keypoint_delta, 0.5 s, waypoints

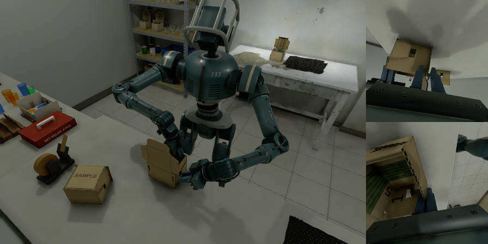R -3 710 641, 33 93 -16, 49 -2 87, 3. L 3 687 516, -68 66 33, -43 1 -91, 18. Base. Camera 782, 0 62 79, 100 0 0

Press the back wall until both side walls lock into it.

R500501499502500506498500498 L468508496506502511511503508 B500500500
